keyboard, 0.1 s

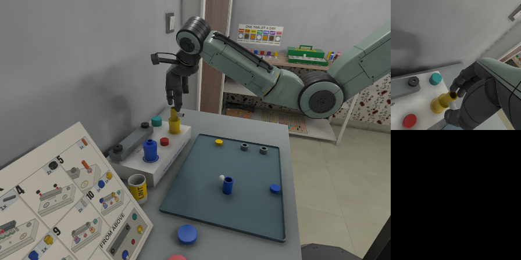R -55 307 733, 0 100 0, -28 0 96, 40, tips 20 29 148, 32 88 152, 8 88 153, -13 48 80. Base. Camera 1291, 2 49 87, 100 -4 0

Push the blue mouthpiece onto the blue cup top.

> x4 middle 0 -1 0
